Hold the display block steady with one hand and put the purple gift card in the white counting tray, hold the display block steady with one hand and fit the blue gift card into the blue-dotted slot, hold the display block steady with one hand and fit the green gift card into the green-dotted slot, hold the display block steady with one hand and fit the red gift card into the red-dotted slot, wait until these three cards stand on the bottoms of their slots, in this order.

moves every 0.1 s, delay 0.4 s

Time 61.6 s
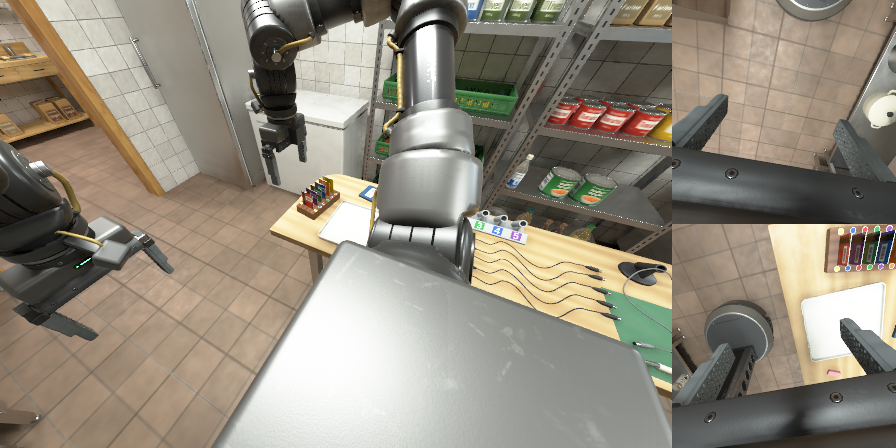C545 R470580376500600500545500589110e530492363 L419585291500600500455500411110e414495229

hold
R500502500 L500502500
R500508500e500508500 L500508500e500508500
R500516500e500516500 L500516500e500516500
R500523500e500522501 L500523500e499522500
R500525500e500523502 L500526500e498523501
R500523500e500522501 L500524500e499522501
R500520499e500520500 L500520499e500520500
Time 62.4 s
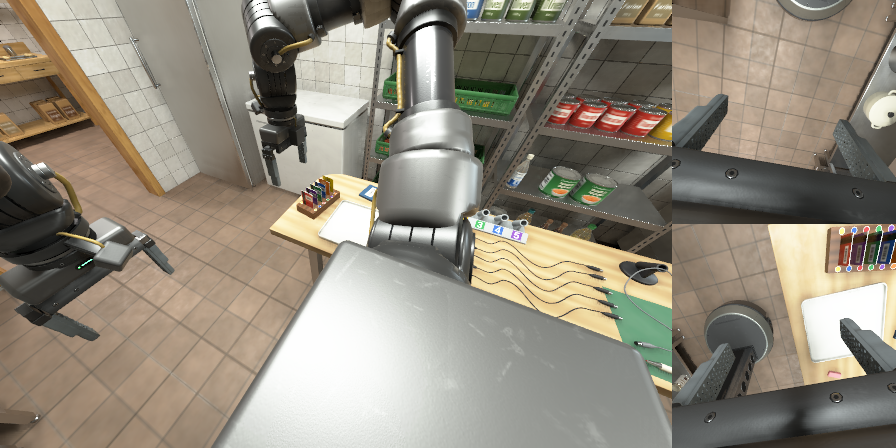C545 R470581377500600500545500589110e530493363 L419585291500600500455500411110e414496229

R500519499e500519499 L500518499e500519499
R500520499e500521500 L500520499e500521500
R500520500e500521500 L500520500e500521500
R500520500e500521500 L500520500e500520500
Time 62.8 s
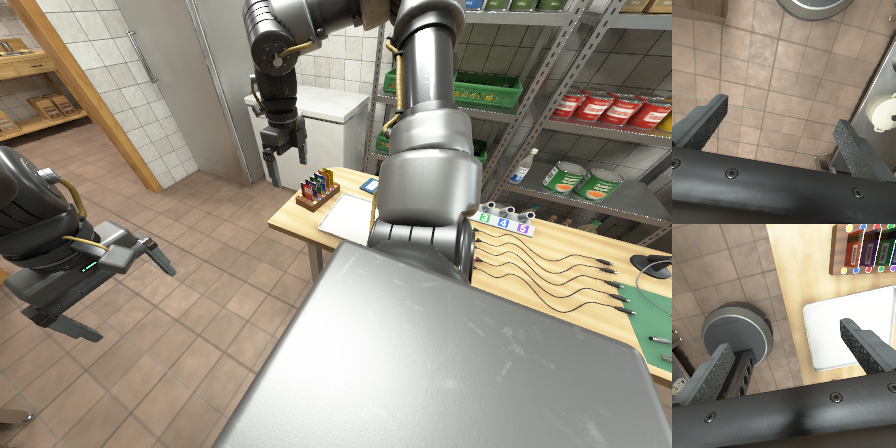C545 R471582377500600500545500589110e530493363 L419587291500600500455500411110e414496229

R500519500e500520499 L500519500e501520500
R500514499e501518497 L500514500e502518498
R500507499 L500507500e502510499
hold
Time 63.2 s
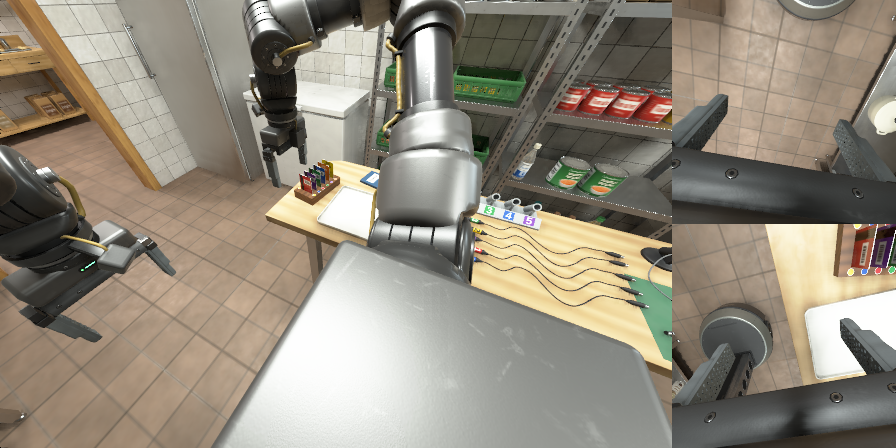C545 R471582377500600500545500589110e530493363 L419587291500600500455500411110e414496229

R500499500
hold
hold
R503503511500490500500
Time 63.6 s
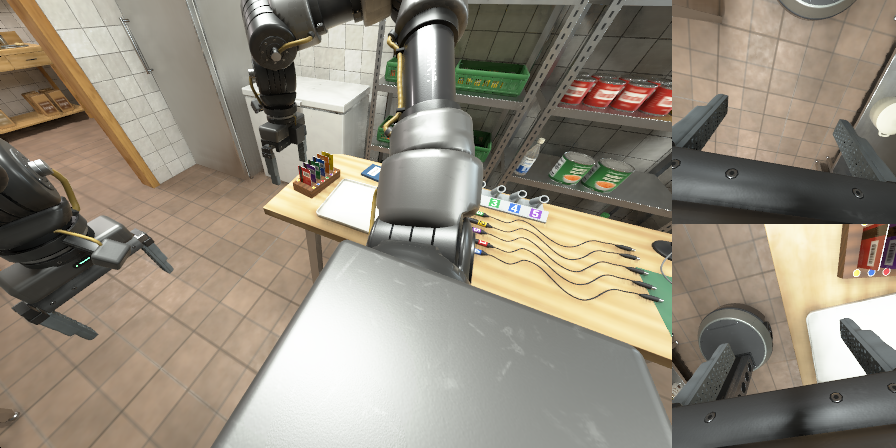C545 R471580376500600500545500589110e530492363 L419584291500600500455500411110e414495229

R506505524500480500500 L500500499
R509508535500470500500
R511509541500465500500
R512510545500462500500
R511510546501460500500
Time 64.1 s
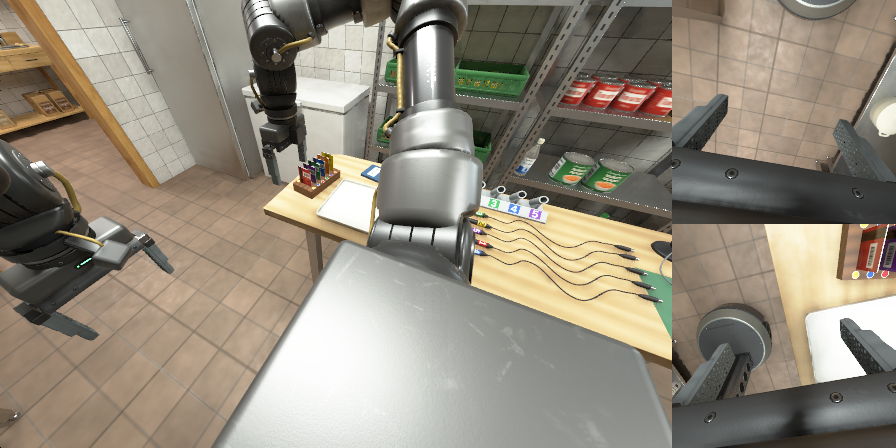C545 R471580378500600500540500592110e530493363 L419585291500600500455500411110e414496229

R512510547501459500500
R512511547501459500500
R512514546501463500500
R511516543501468500500
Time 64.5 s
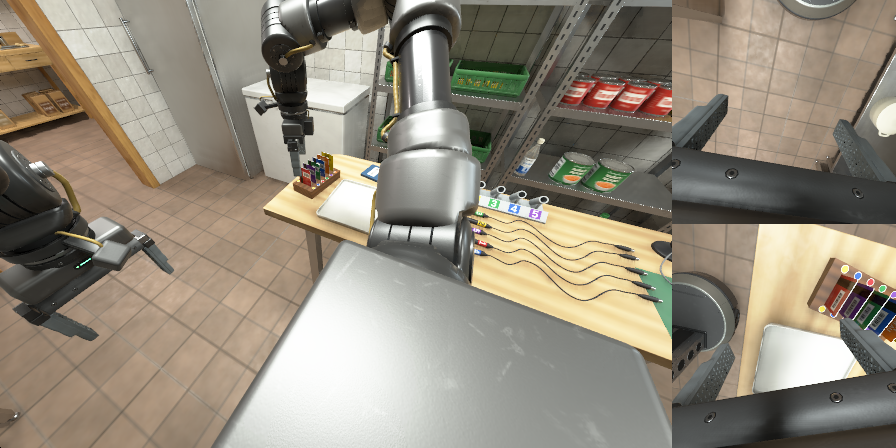C545 R476585397500600499486501599110e527495365 L419585291500600500455500411110e414496229

R509515535501475500500
R506512525501483500500
R503506513501491500500
hold
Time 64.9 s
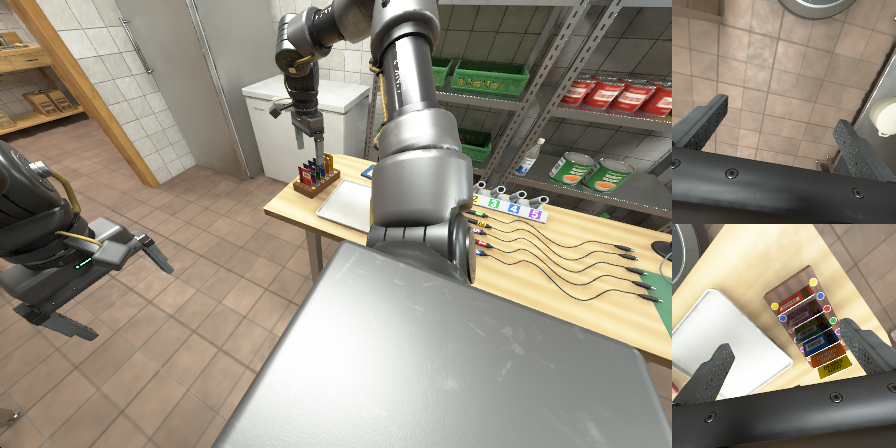C545 R481590417500600499435501576110e519500368 L419585291500600500455500411110e414495229

hold
R500500499
R500502500
R500510501
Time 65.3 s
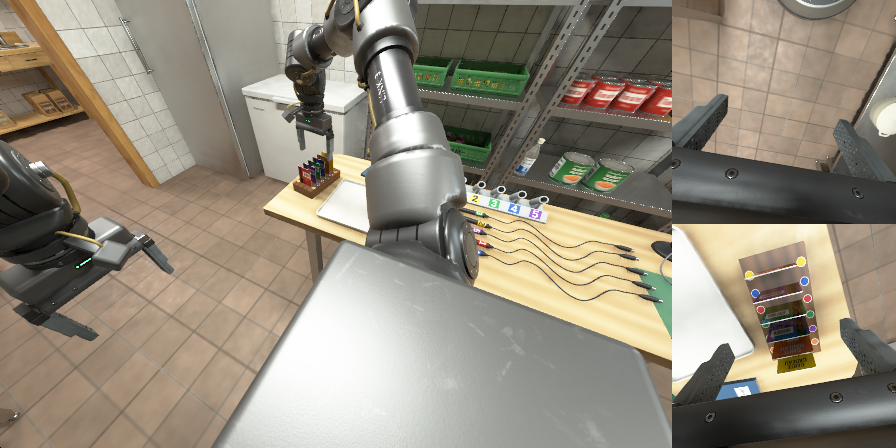C545 R483594426500600500420500560110e515503370 L419585291500600500455500411110e414495229

R501519501
R501528501
R500534500
R500535500
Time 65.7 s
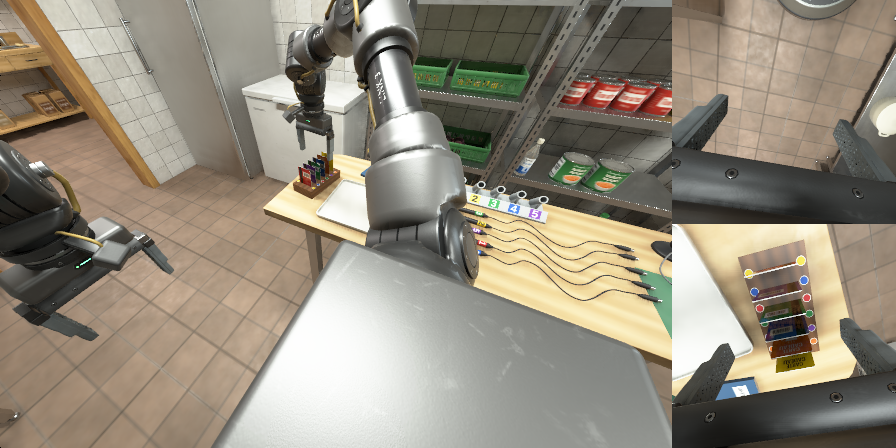C545 R483595426500600500420500560110e515504371 L419585291500600500455500411110e414496229

R500532500
R500525499500500501500
R500518499
R500513500
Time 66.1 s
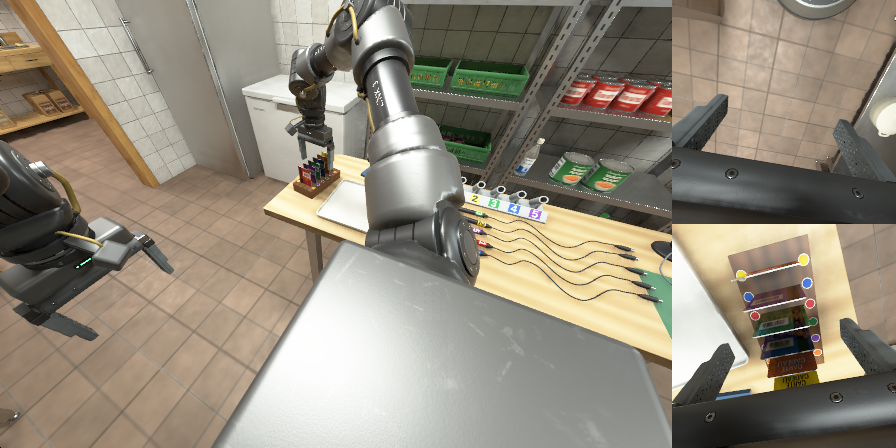C545 R483607426501600500420500560110e515511374 L419585291500600500455500411110e414496229

R500510500
R500506500
hold
hold
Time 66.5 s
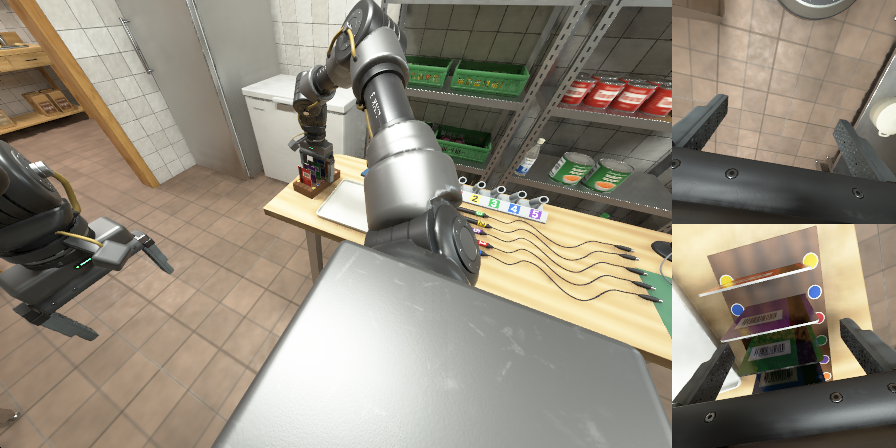C545 R483617426500600500420500560110e515517377 L419585291500600500455500411110e414496229

hold
R500500499500500500466
hold
hold
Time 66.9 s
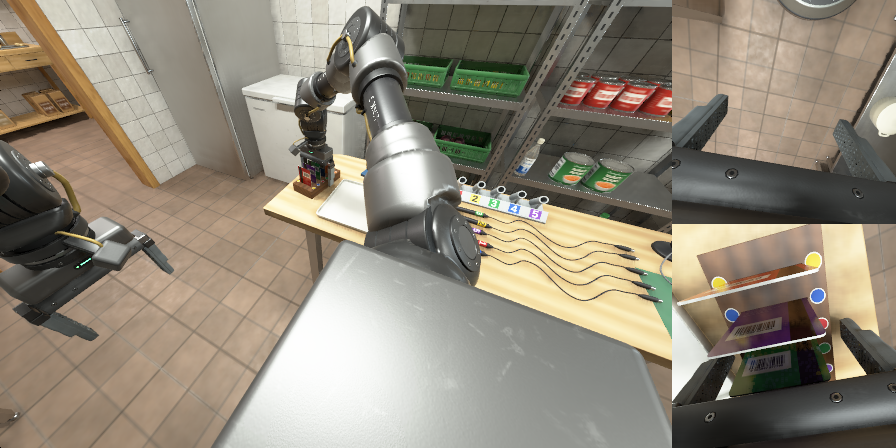C545 R484619426500600500420500560110e515518377 L419585291500600500455500411110e414496229

R500499500
hold
hold
R500495500
R500487500
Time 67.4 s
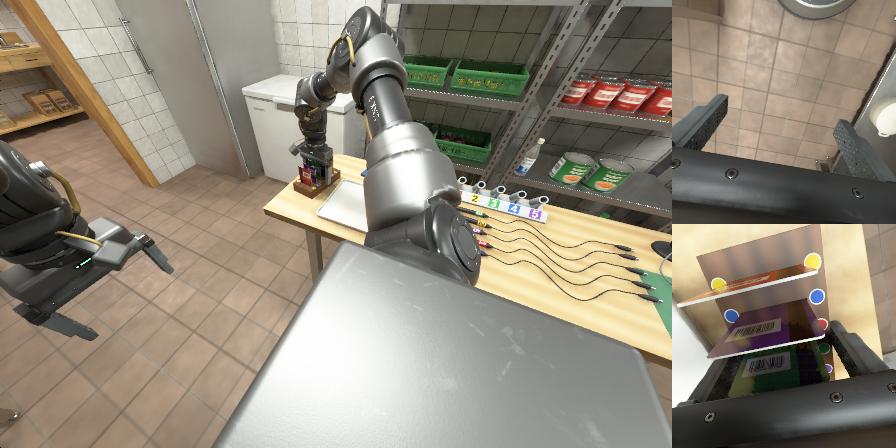C545 R483619426500600500420500560088e515518377 L419585291500600500455500411110e414496229

R500481500
R500478499
R500482498
R499490499
hold
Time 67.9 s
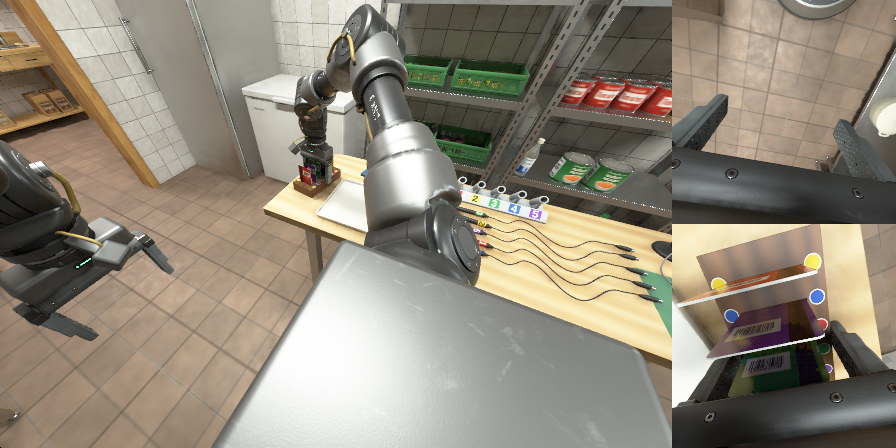C545 R484618426500600500420500560088e515516376 L419585291500600500455500411110e414495229

R500499500
hold
hold
hold
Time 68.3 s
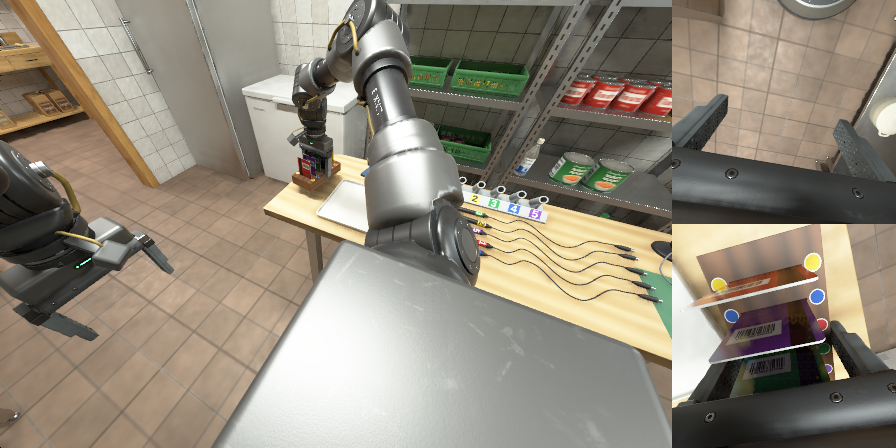C545 R484611426500600500420500560088e516513375 L419585291500600500455500411110e414496229

R500497498
hold
hold
hold
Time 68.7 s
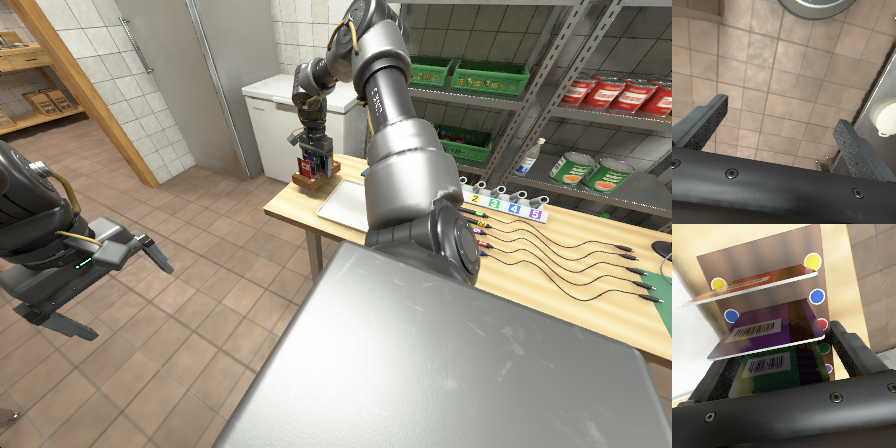C545 R484611426500600500420500560088e516513375 L419585291500600500455500411110e414496229

R496498487500499500500 L506505505502494494500
R492498474500498500500 L512512512504488488500
R487498463500497500500 L515517517506483482500
R485498457500497500500 L517519519507480480500
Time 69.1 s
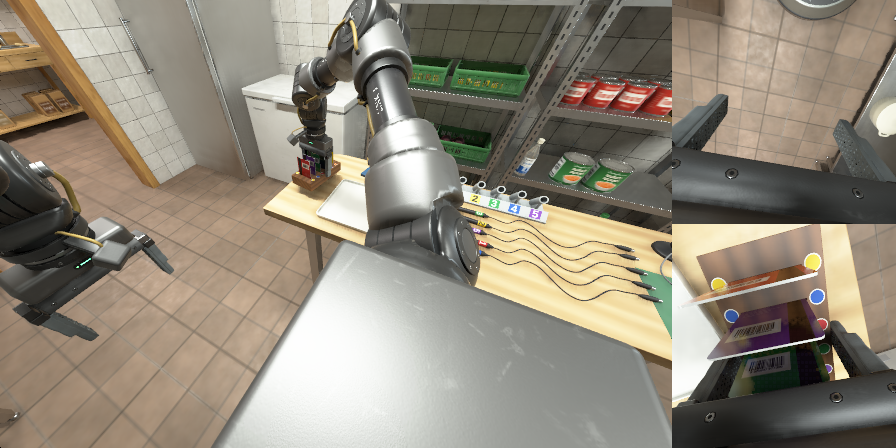C545 R484611426500600500420500560088e516513375 L419585291500600500455500411110e414496229

R484498452500496500500e503485492 L518520521508479479500
R484498448500495500500 L520520523508479478500
R484498447499495500500 L519519523508479478500
R483498447499496500500 L518519523509478477500
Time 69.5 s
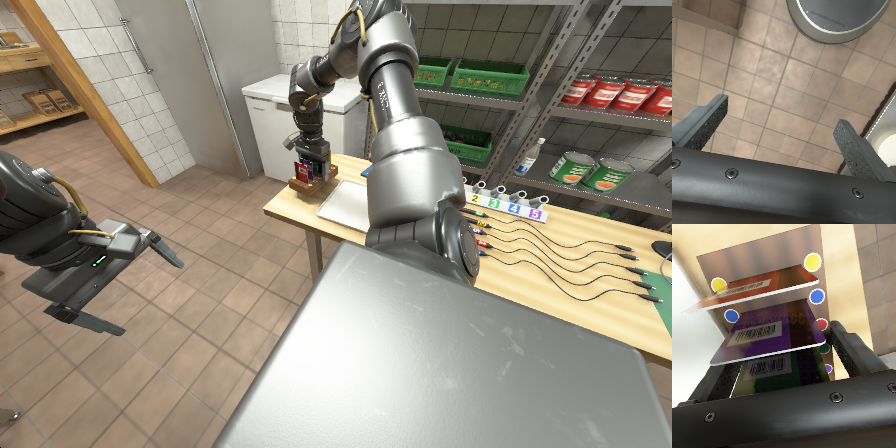C545 R480611415500600500418500558088e519508373 L424590297518598507474512404110e403507228

R483499448499496500500 L517518523509478478500
R483499448499495500500 L517518524508478478500
R485499451499496500500e489499498 L517518524508479478500
R486499456500496500500e488502500 L516518524509478477500
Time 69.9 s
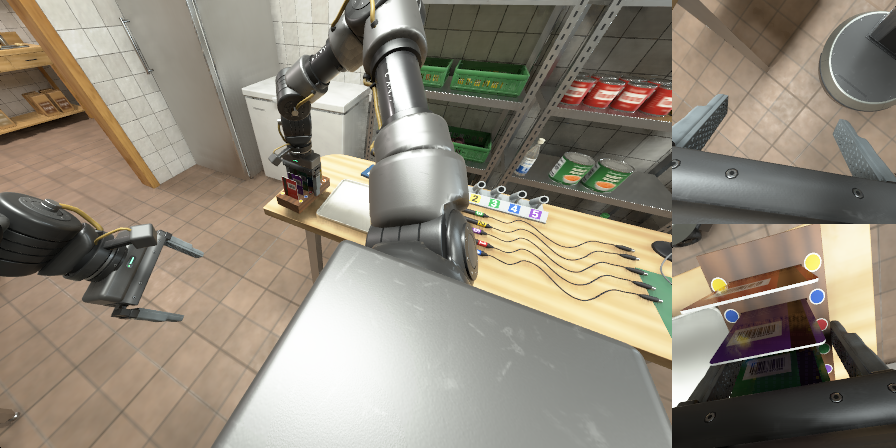C545 R474611396500600501415499553088e519503370 L431598305540588524505524403110e393523226

R489501465500497500500e489505501 L516518524509478477500
R491504473499498500500e490508503 L515517524509478478500
R495511483499499500500e490512505 L515517524508478478500
R498516492500499500500 L514516524508479479500
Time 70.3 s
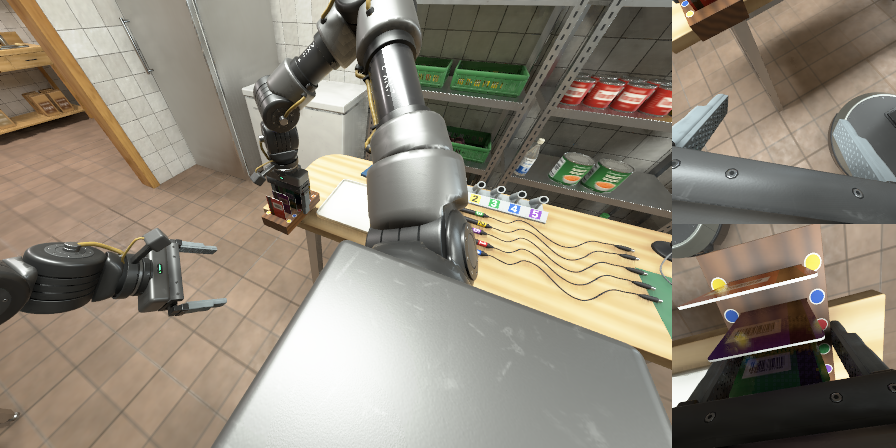C545 R466611372500600500412500547088e514501369 L439606317555566551547526416110e383555220

R499516497 L513516524507481481500
R500512499 L513514526507484484500
R500506499 L517509533505489489500
L520507539503494495500
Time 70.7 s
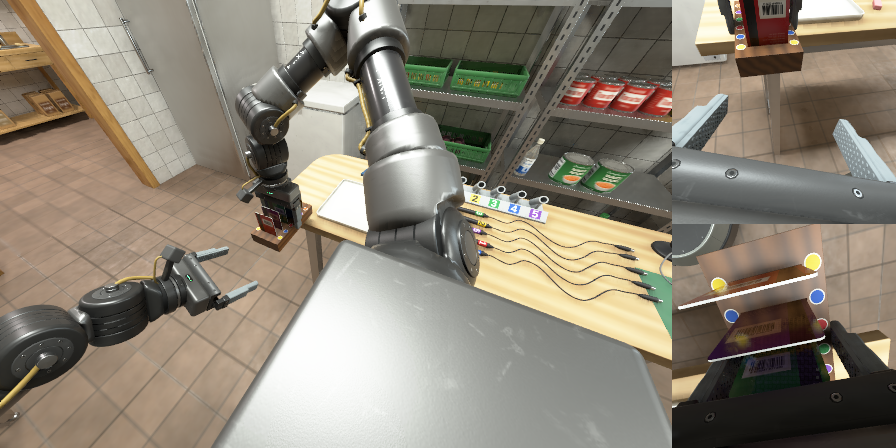C545 R463615363500600500410500545088e509505370 L445614327552541574577513438110e387582217

R501499500 L522504542
L521504541
L516502532
L513501523
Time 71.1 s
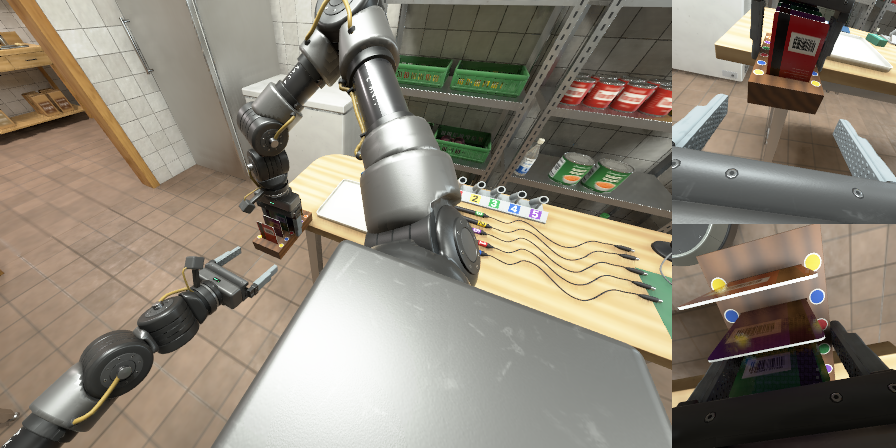C545 R462619362500600500410500544088e507507371 L451619340543525586589500455110e399597223

L507500512
hold
hold
L500499499500500500500
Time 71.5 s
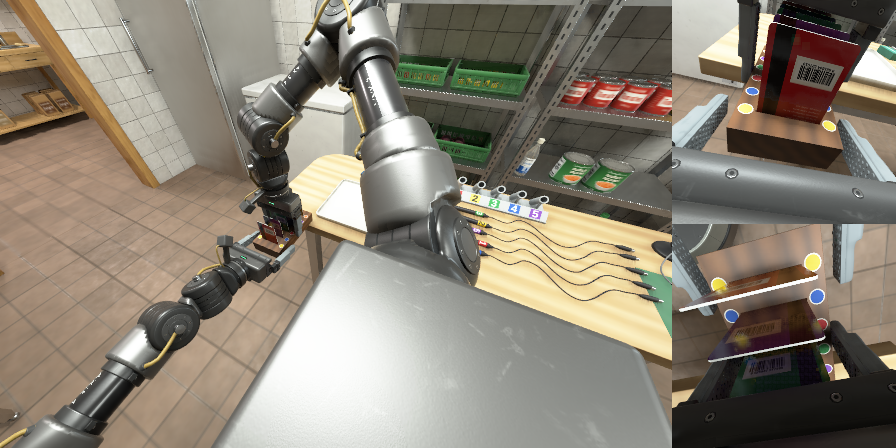C545 R462619362500600500410500544088e507507371 L459621355543525587590500456110e410596235

hold
hold
hold
R500499500 L500499499
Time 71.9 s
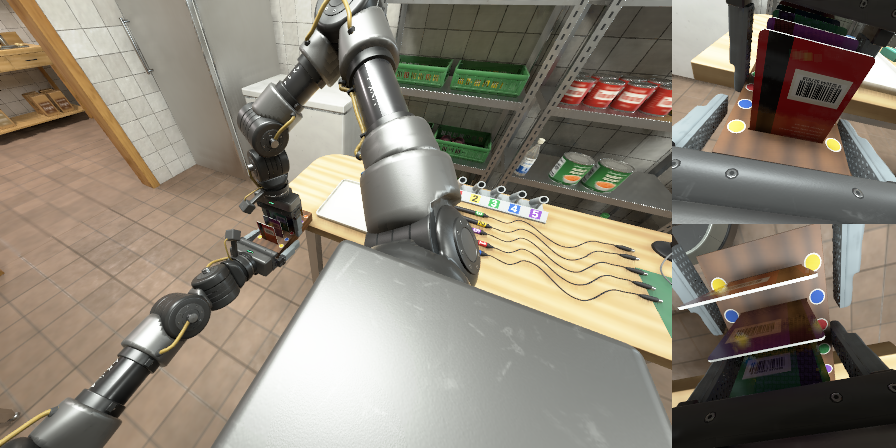C545 R462619362500600500410500544088e507507371 L460621357542525587590500456110e411596237

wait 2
L500499500
hold
L500499500500500500460
L500500499500500500460
L500500499500500500460
L500500499500500500460
L500499500500500500460
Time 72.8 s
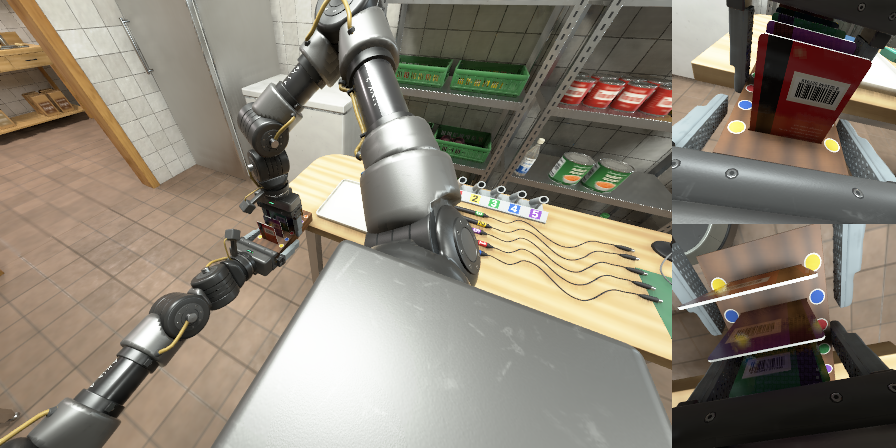C545 R462619362500600500410500544088e507507371 L460620357542525587590500456110e411596237

L500499500500500500490
L500499500500500500490
L500500500500500500490
hold
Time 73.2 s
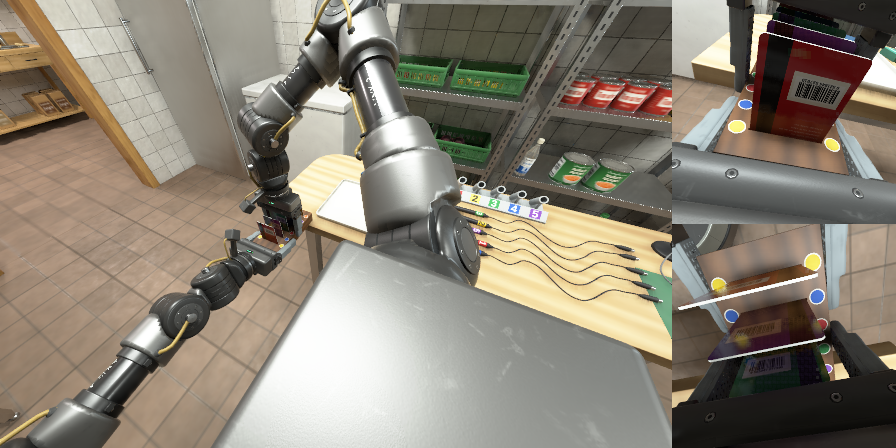C545 R462619362500600500410500544088e507507371 L460620357543525587590500456088e411596236

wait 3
R500500499500500500515
hold
hold
R500499500
R500495500
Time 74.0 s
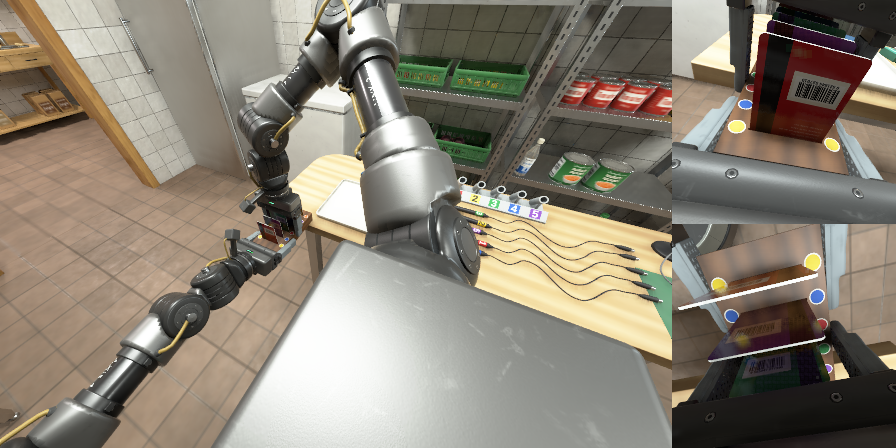C545 R462619362500600500410500544090e507507371 L460621357543525587590500456088e411596237

R500487500
R500477500
R500468500
R500463500
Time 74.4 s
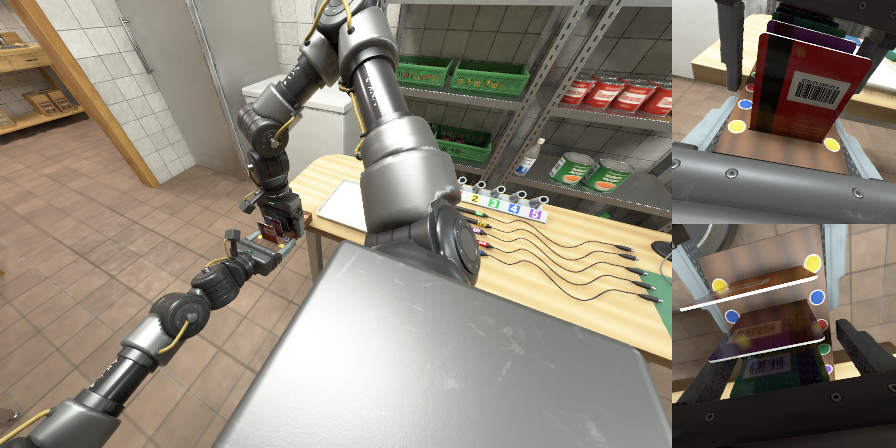C545 R462619362500600500410500544103e507507371 L460621357543525587590500456088e411596237

R500461500
R500466500
R500471500e512489493 L500499499
R500481499e509496498
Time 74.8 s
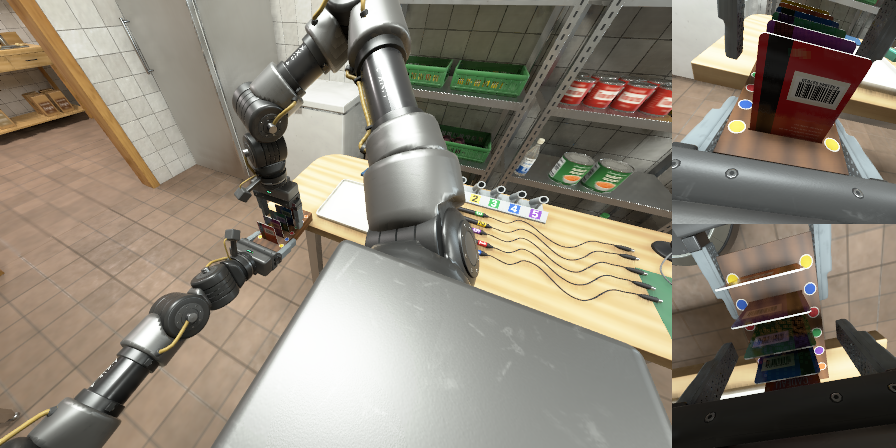C545 R462609362500600500410500544103e511502369 L460621357543525587590500456088e411596237

R500491499
R500498500
R500500500
hold
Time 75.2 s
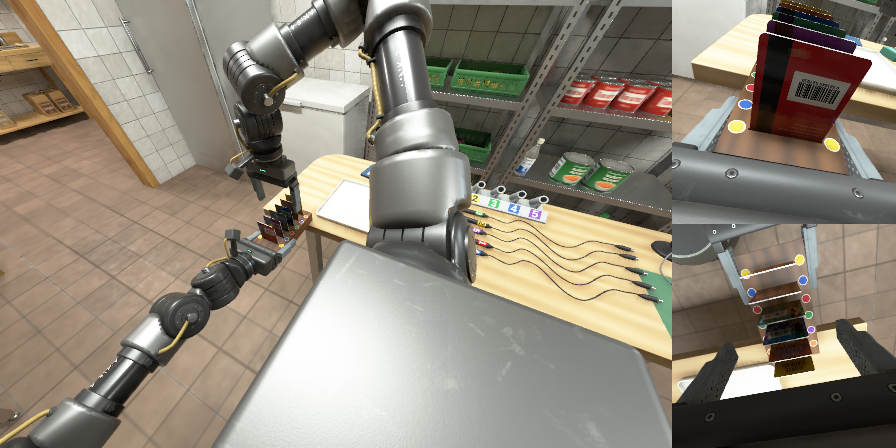C545 R462595363500600500410500544103e517495365 L460620357543525587590500456088e411596237

R500500498500506500460
R499500496500518500460
R497500494500529500460
R497500493500534500460
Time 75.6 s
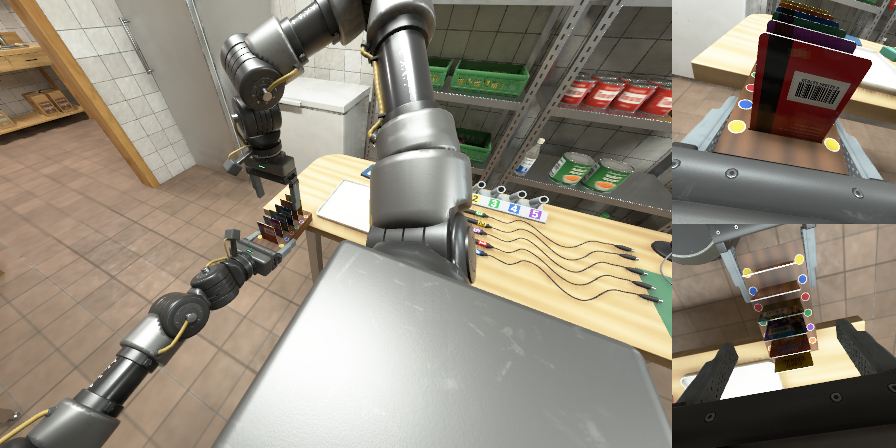C545 R462594362500600500410500544103e518494364 L460620357543525587590500456088e411596237

R497500493500537500460
R497500493500538500460
R496500493500538500500
R496500493500537500500
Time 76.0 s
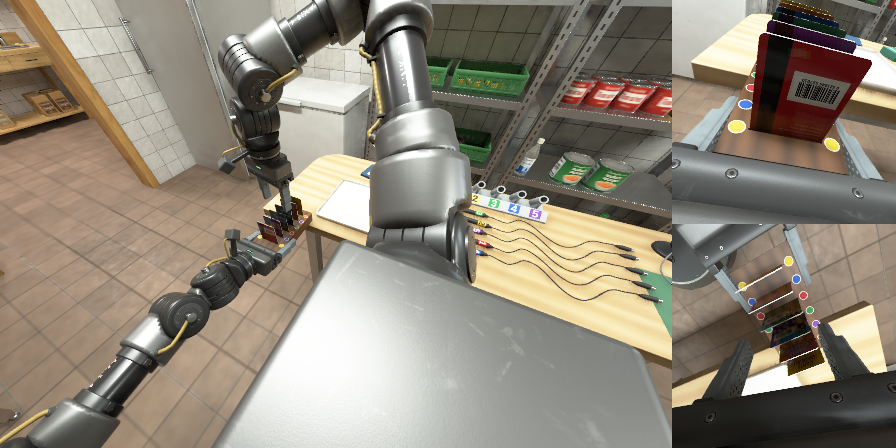C545 R462594361500600500427500568061e517494364 L460620357543525587590500456088e410596237

R497500493500537500500
R497500493500538500500
R497500493500535500500
R498500494500530501500
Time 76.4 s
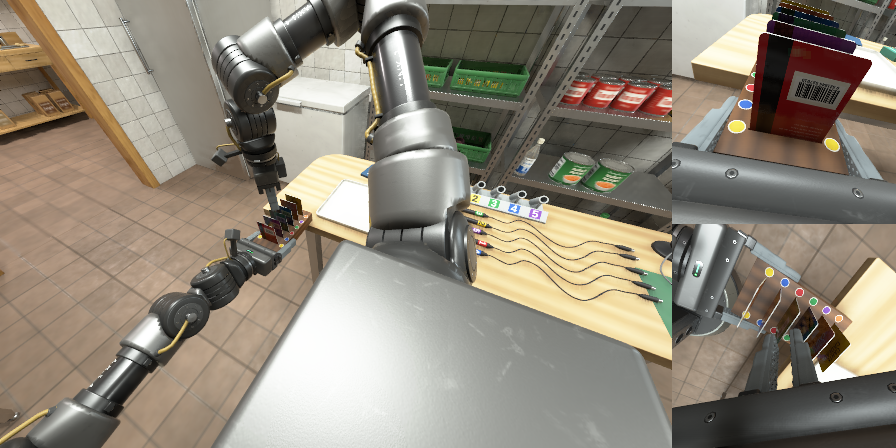C545 R460594358500600500480500598014e515495364 L460620357543525587590500456088e410596237

R498502495500523501500
R499506497500516500500
R499512498500508500500
R499517499500503500500
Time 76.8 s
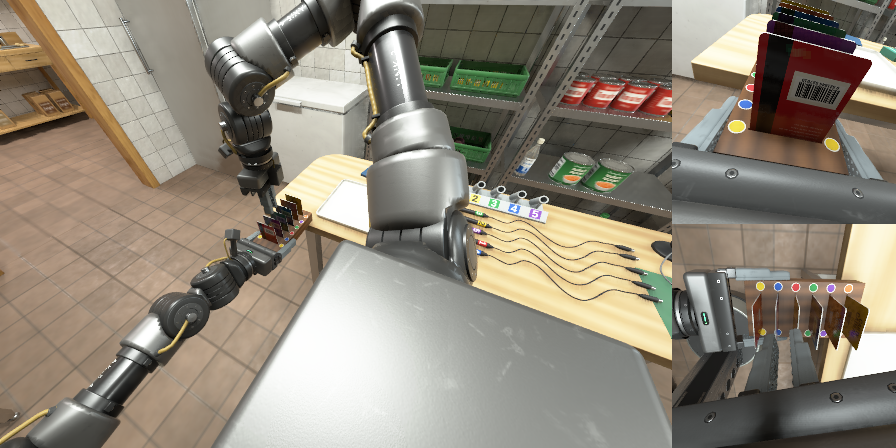C545 R459594355501600500525500597014e513494364 L460620357543525587590500456088e410596237

R500519500
R501518500
R501513499
R500506499
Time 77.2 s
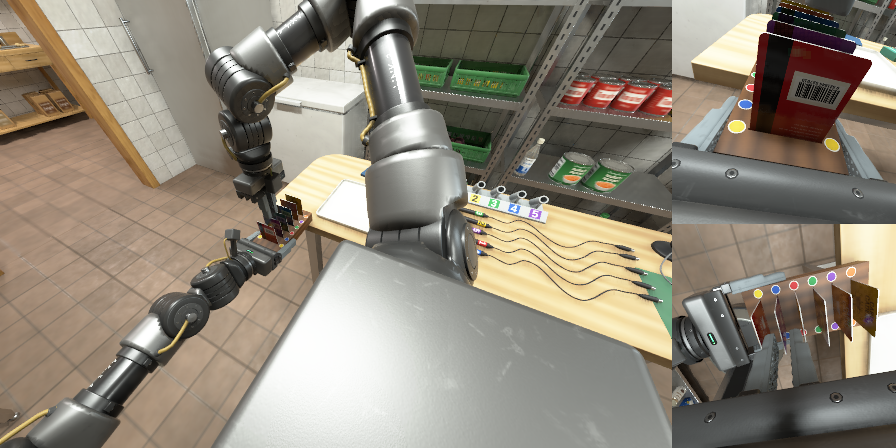C545 R458599354500600500544500590014e511497365 L460620357543525587590500456088e411596237

hold
hold
R500500498
R499500497
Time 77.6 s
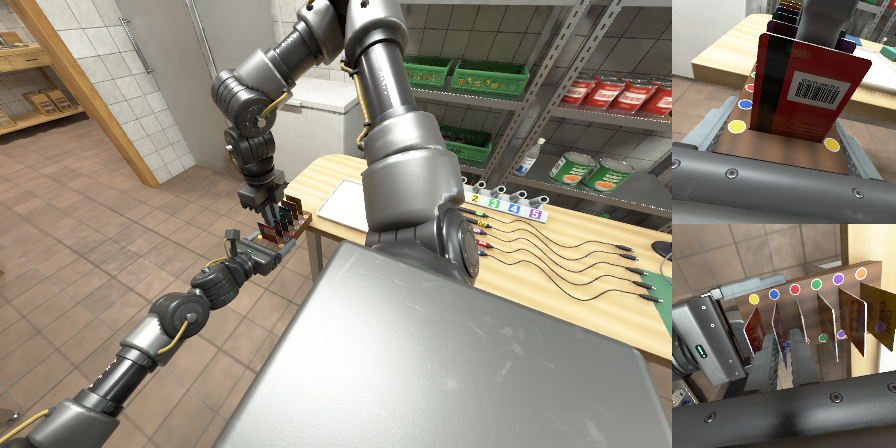C545 R458605354500600500544500590014e509500367 L460620357543525587590500456088e410596236

hold
hold
hold
R500500499500500500486
hold
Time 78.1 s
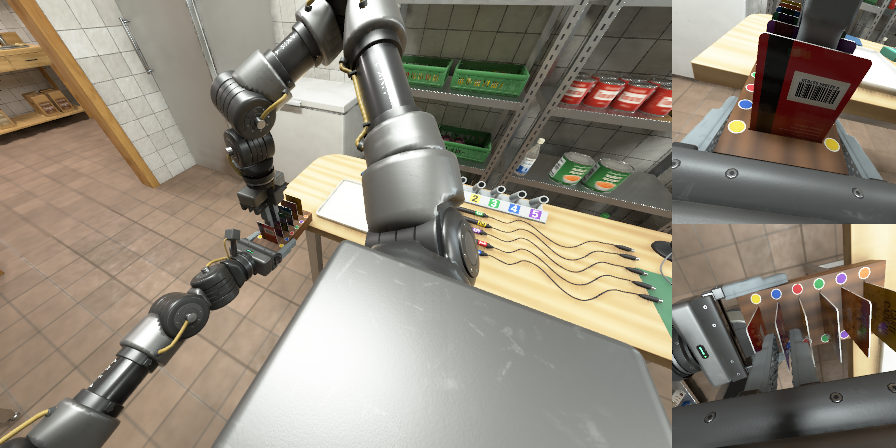C545 R458605353500600500544500590014e508500367 L460620357543525587590500456088e411596237

hold
R500499500
R500498500
R500492500e506500501
R500484499e510500502
R501474499e515497501
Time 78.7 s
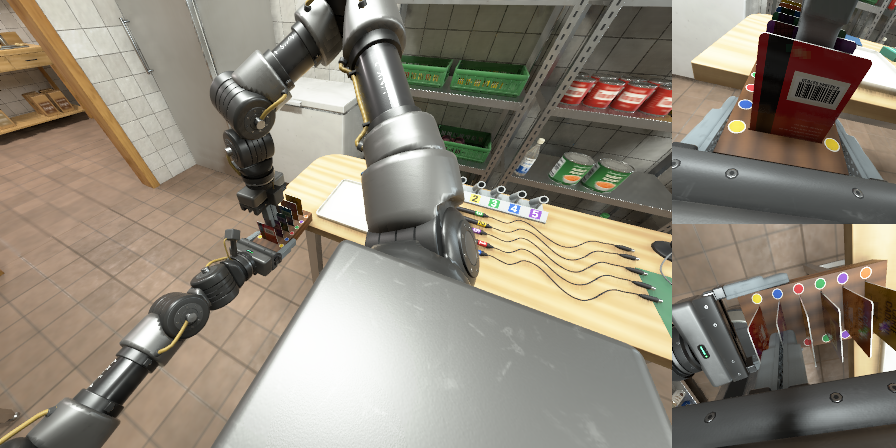C545 R458605353500600500544500590000e508500367 L460620357543525587590500456088e411596237

R500465500e516489496
R500460500
R501458500499500500500
R507466504497500501500
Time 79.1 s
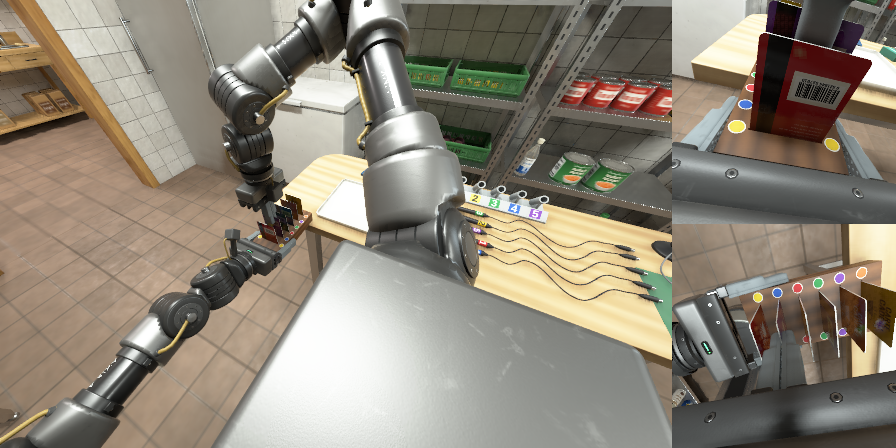C545 R458600353500600500544500590000e512499367 L460620357543525587590500456088e410596236

R515478509495500502500
R524493516492500504500
R532503521489500505500e550526515
R537508524487500506500e554535516
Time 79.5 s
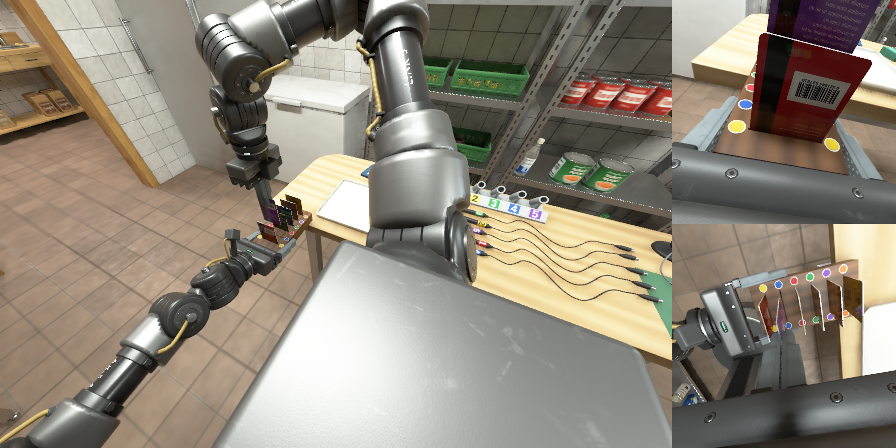C545 R458585354500600500544500590000e517494364 L460620357543525587590500456088e411596237

R540510525486500506500e554536512
R540511525486500506500e548527503
R540511525486500506500e540517496
R541510526486500507500e532510493
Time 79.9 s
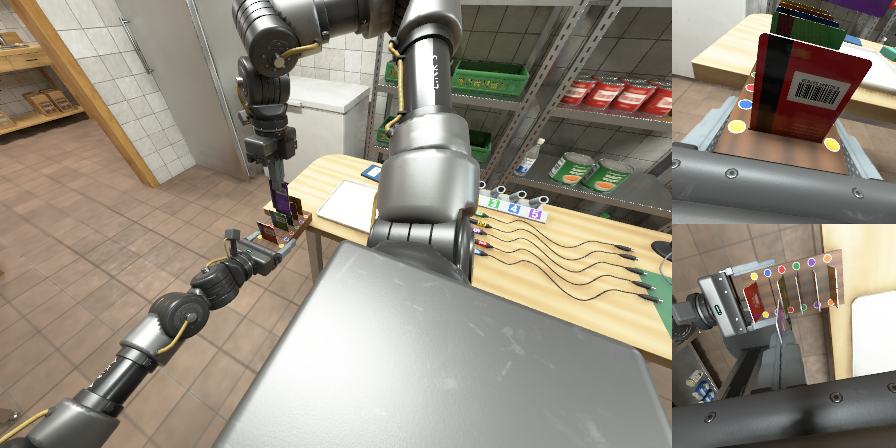C545 R468581360494599488544513589000e534499367 L460620357543525587590500456088e410596237

R541509526486500506500e522504493
R542509527487500506500e511502496
R542511528487500506500e501501500
R539516526487500506500
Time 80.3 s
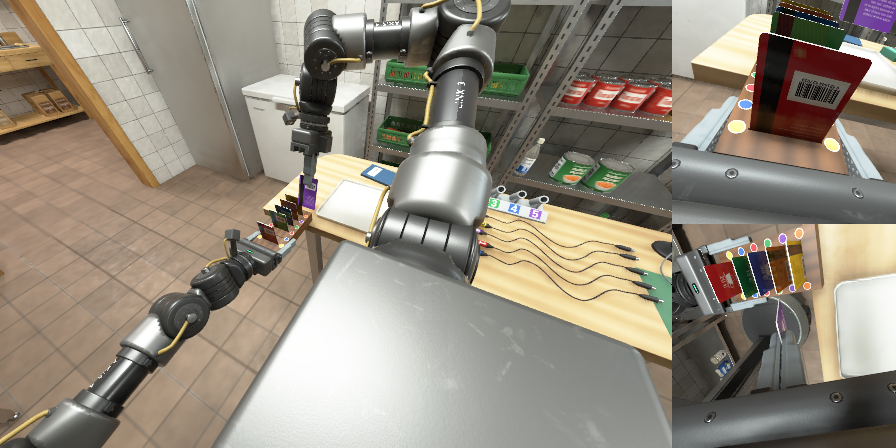C545 R484585370484593468541536584000e554511369 L460620357543525587590500456088e410596236

R536522524489500505500
R532529522491500503500
R528534518493500502500
R521534514496500502500
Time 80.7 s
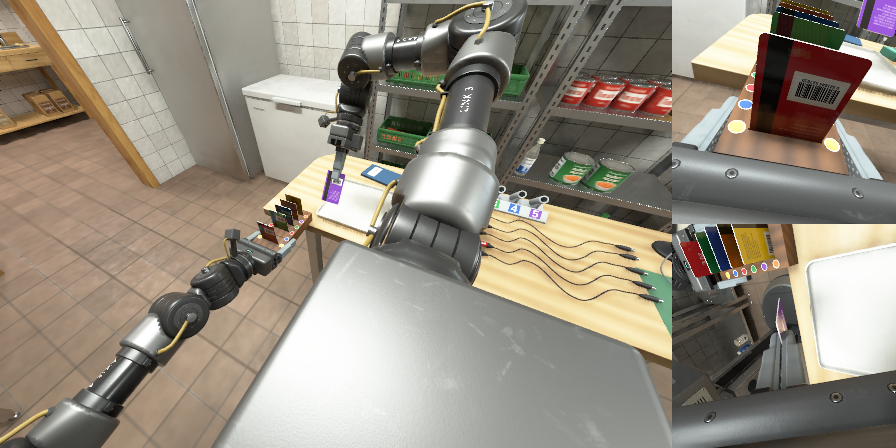C545 R504590383474581447535559573000e559514369 L460620357543525587590500456088e410596237

R516530510497500501500
R511521507
R507514504499500500500
R503507502
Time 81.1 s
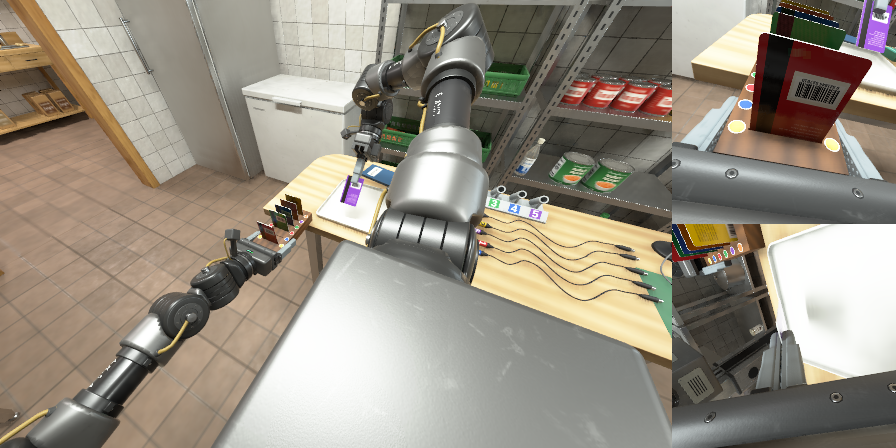C545 R515601390470572438532569565000e552518373 L460620357543525587590500456088e410596236

hold
hold
hold
hold
